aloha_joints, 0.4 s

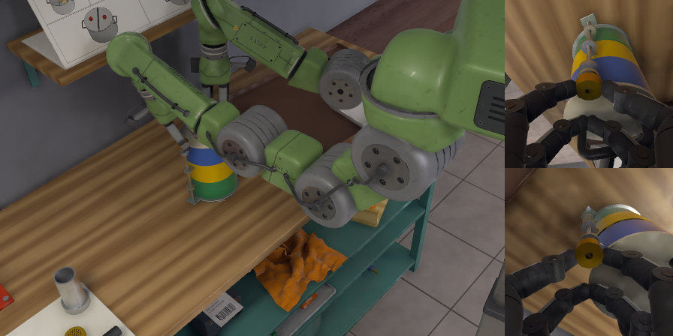R joints -13 33 34 53 115 156 5, 629 -64 187, 6 4 -100, -54 84 0, 17, tips 18 -15 145, 18 17 146, -18 4 145, -18 -5 145. L joints -7 38 41 30 135 155 -81, 616 55 195, -16 -30 -94, 87 -49 1, 17, tips 19 16 146, 18 -17 145, -18 -5 145, -18 4 145. Torso joints 745. Base. Camera -103 784 997, 45 -59 -67, -83 -56 -6
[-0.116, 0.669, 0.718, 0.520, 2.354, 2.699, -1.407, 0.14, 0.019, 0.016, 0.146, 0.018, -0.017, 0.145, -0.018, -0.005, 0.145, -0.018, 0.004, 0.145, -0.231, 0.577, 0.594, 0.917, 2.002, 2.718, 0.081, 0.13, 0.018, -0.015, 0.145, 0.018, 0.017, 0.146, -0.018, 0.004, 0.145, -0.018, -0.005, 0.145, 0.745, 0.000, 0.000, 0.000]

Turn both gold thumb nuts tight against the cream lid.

[-0.117, 0.668, 0.722, 0.519, 2.352, 2.702, -1.407, 0.02, 0.019, -0.014, 0.129, 0.019, 0.027, 0.114, -0.018, 0.035, 0.112, -0.018, -0.037, 0.112, -0.233, 0.576, 0.594, 0.920, 2.001, 2.720, 0.088, 0.15, 0.018, -0.016, 0.145, 0.018, 0.019, 0.146, -0.018, 0.006, 0.145, -0.018, -0.006, 0.145, 0.745, 0.000, 0.000, 0.000]
